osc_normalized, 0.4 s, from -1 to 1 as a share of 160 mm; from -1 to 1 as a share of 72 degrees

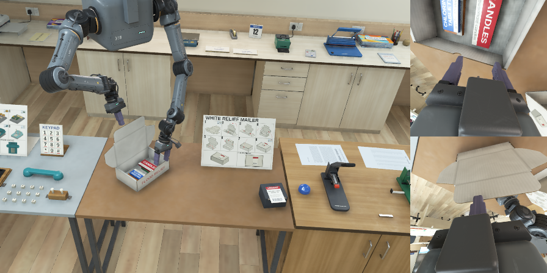R 210 -166 329, 36 8 -93, -21 98 0, 0. L 365 -28 103, 5 -24 -97, -20 95 -24, 70. Base. Camera 1693 -891 1442, -60 53 -59, 64 77 4

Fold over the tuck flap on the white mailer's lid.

[0.408, 0.084, -0.101, -0.002, 0.016, 0.001, 1.00, 0.001, 0.003, -0.034, 0.000, 0.000, 0.000, -0.49, 0.000, 0.000, 0.000]
